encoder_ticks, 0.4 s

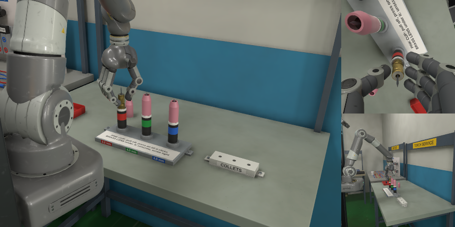R joints -24 14 3 116 -17 58 -147, 467 209 148, 0 0 -100, -93 36 0, 27, tips 0 -26 176, 30 23 178, 0 24 178, -30 24 178. Torso joints 716. Camera -243 -601 570, 70 58 -41, 65 -76 3
1772,2207,2084,3371,1860,2709,379,27,0,-26,176,30,23,178,0,24,178,-30,24,178,716

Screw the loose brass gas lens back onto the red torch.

1773,2210,2083,3366,1860,2714,379,20,0,-24,176,30,15,178,0,21,178,-30,14,178,716
